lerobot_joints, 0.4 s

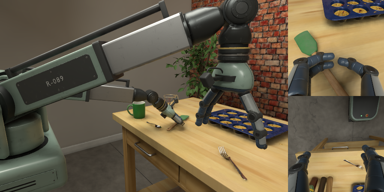R joints 41 109 151 0 -109 -131, 457 -525 244, 0 0 -100, 0 100 0, 126, tips 0 -75 146, 12 74 147, -12 74 147. L joints -13 79 182 -1 -32 86, 800 -1 19, 71 -16 -68, -27 -96 -6, 7, tips 0 12 129, 12 -11 130, -12 -12 131. Torso joints 691. Camera 82 -785 421, 51 83 -23, 85 -53 -2
{"right_j1.pos": 41.0, "right_j2.pos": 109.2, "right_j3.pos": 151.4, "right_j4.pos": 0.0, "right_j5.pos": -109.2, "right_j6.pos": -131.0, "right_grip.pos": 100, "right_thumb_x.pos": 0.0, "right_thumb_y.pos": -74.9, "right_thumb_z.pos": 145.6, "right_index_x.pos": 11.5, "right_index_y.pos": 73.6, "right_index_z.pos": 146.8, "right_middle_x.pos": -11.5, "right_middle_y.pos": 73.6, "right_middle_z.pos": 146.8, "left_j1.pos": -12.9, "left_j2.pos": 79.1, "left_j3.pos": 182.0, "left_j4.pos": -0.9, "left_j5.pos": -32.2, "left_j6.pos": 86.4, "left_grip.pos": 5, "left_thumb_x.pos": 0.0, "left_thumb_y.pos": 12.3, "left_thumb_z.pos": 129.3, "left_index_x.pos": 11.5, "left_index_y.pos": -11.3, "left_index_z.pos": 130.2, "left_middle_x.pos": -11.5, "left_middle_y.pos": -11.6, "left_middle_z.pos": 131.1, "t1.pos": 691.0}

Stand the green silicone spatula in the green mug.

{"right_j1.pos": 41.0, "right_j2.pos": 109.2, "right_j3.pos": 151.4, "right_j4.pos": 0.0, "right_j5.pos": -109.2, "right_j6.pos": -131.0, "right_grip.pos": 100, "right_thumb_x.pos": 0.0, "right_thumb_y.pos": -74.9, "right_thumb_z.pos": 145.6, "right_index_x.pos": 11.5, "right_index_y.pos": 73.6, "right_index_z.pos": 146.7, "right_middle_x.pos": -11.5, "right_middle_y.pos": 73.6, "right_middle_z.pos": 146.8, "left_j1.pos": -12.8, "left_j2.pos": 82.1, "left_j3.pos": 186.2, "left_j4.pos": -0.6, "left_j5.pos": -40.0, "left_j6.pos": 69.4, "left_grip.pos": 27, "left_thumb_x.pos": 0.0, "left_thumb_y.pos": 26.2, "left_thumb_z.pos": 130.3, "left_index_x.pos": 11.5, "left_index_y.pos": -25.2, "left_index_z.pos": 130.2, "left_middle_x.pos": -11.5, "left_middle_y.pos": -26.0, "left_middle_z.pos": 130.1, "t1.pos": 691.1}
